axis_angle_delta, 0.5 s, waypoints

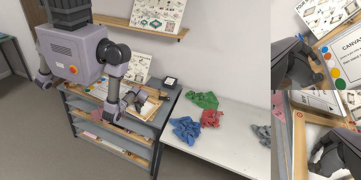R 317 -219 42, -10 -17 -98, 69 69 -19, 10, tips 15 29 124, 22 64 126, 5 44 74, -11 40 66, -27 38 59. L 380 330 252, -8 0 -100, -100 0 8, 10, tips 15 -29 124, 22 -64 125, 5 -44 75, -11 -40 66, -27 -37 60. Base. Camera -583 -615 1019, 71 34 -61, 44 -90 2

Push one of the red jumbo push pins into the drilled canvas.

right position: -0.2 0.0 -0.2; rotation: -0.71 0.71 0.01 0.3; gripper: 1.2; thumb: 0.1 0.0 0.0; index: 0.0 0.4 0.1; middle: 0.0 0.0 0.0; ring: 0.0 0.0 0.0; little: 0.0 0.0 0.0
left position: 0.0 0.0 0.0; gripper: 1.0; thumb: 0.0 0.0 0.0; index: 0.0 0.0 0.0; middle: 0.0 0.0 0.0; ring: 0.0 0.0 0.0; little: 0.0 0.1 0.0
base: 0.0 0.0 0.0
